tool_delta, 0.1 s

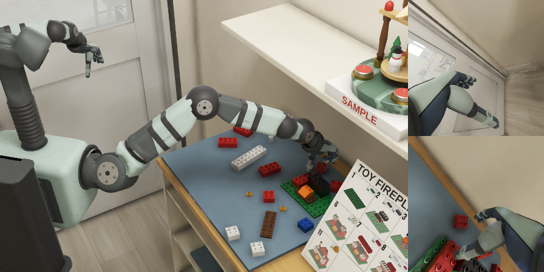R 300 1000 1147, 1 100 0, 86 0 51, 75, tips 13 -5 104, 20 82 105, 6 83 105, -9 34 55. L -417 829 1498, 0 100 0, -28 0 -96, 81, tips 13 10 103, 18 -89 104, 3 -89 105, -11 -90 102. Base. Camera 1063, -3 61 80, 100 5 0

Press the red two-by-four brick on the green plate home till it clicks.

R489502476500500514499t499500500i500500500m500500500r500500500 L499500500 B500500500
